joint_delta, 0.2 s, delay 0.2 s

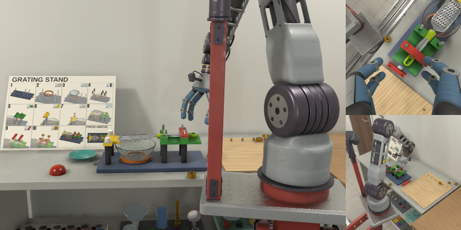R joints -28 18 122 22 50 -40, 601 257 998, -25 19 -95, 61 79 0, 86, tips 19 -52 147, 18 51 147, -18 50 147, -18 -51 147. Torso joints 428. Base. Camera -589 170 1281, 96 14 -22, 15 -99 0

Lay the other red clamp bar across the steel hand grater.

R628506606761432451528t500486500i500515500m500515500r500485500 B500500500
